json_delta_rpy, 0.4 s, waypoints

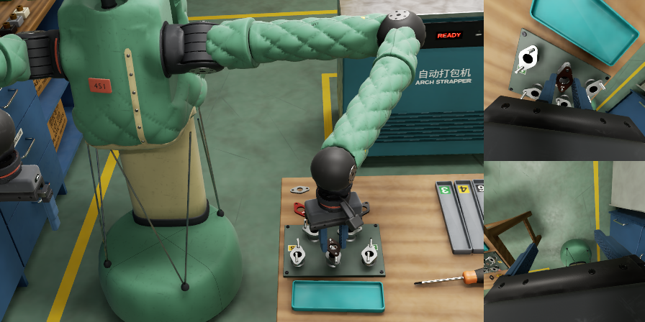R 836 7 1087, 0 0 -100, 0 -100 0, 110. L 676 582 864, 0 0 -100, 25 -97 0, 31. Camera 1693 545 1889, -78 -11 -61, -7 99 -9

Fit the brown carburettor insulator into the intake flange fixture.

{"right": {"position": {"x": -0.3, "y": 0.7, "z": 0.3}, "rotation": {"roll": 0.1, "pitch": -0.1, "yaw": 0.0}}, "left": {"position": {"x": 0.1, "y": -0.1, "z": -6.7}, "rotation": {"roll": 0.0, "pitch": -0.1, "yaw": 0.0}, "grip": 0.00}}
